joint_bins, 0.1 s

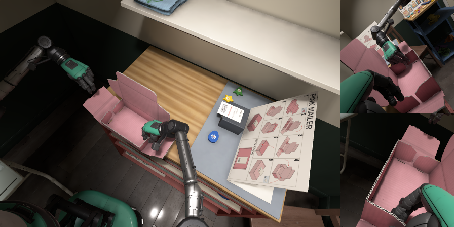R joints 98 62 -96 90 126 -64 -50, 506 -215 888, -18 8 -98, 31 95 2, 0, tips 16 39 124, 23 52 125, 8 52 125, -10 43 56, -20 38 63. L joints 87 26 -53 49 114 -96 -76, 598 118 995, -5 -29 -96, 20 93 -30, 34, tips 15 -22 124, 24 -71 125, 6 -72 125, -10 -40 66, -22 -39 59. Torso joints 207. Base. Camera 250 -365 1640, 49 12 -87, 33 -94 6

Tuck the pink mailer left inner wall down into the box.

128 128 128 128 128 128 128 2 128 128 128 128 128 128 128 128 128 128 128 128 128 128 128 128 126 130 112 128 122 114 90 128 128 128 128 128 128 128 128 128 128 128 128 128 128 128 128 128 128 128
